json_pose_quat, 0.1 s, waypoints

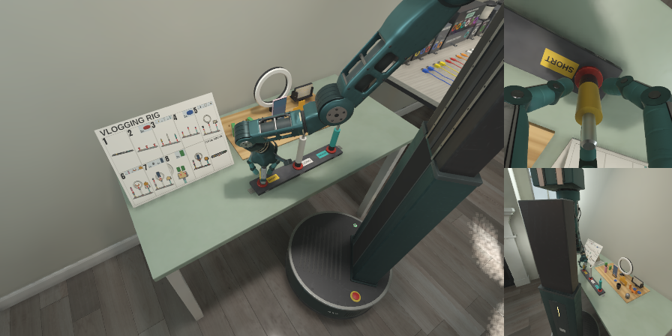R 418 40 67, 0 0 -100, 73 68 0, 38, tips 0 -28 152, 24 14 152, -23 13 152. Base. Camera 303 674 846, 16 -64 -76, -97 -24 0
{"arm": {"position": [0.418, 0.040, 0.067], "rotation": [0.002, 0.399, 0.917, 0.000], "gripper": 0.038, "thumb": [0.000, -0.028, 0.152], "index": [0.024, 0.014, 0.152], "middle": [-0.023, 0.013, 0.152]}, "base": [0.000, 0.000, 0.000]}

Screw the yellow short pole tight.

{"arm": {"position": [0.417, 0.040, 0.068], "rotation": [0.002, 0.169, 0.986, 0.000], "thumb": [0.000, -0.027, 0.152], "middle": [-0.023, 0.014, 0.152]}}
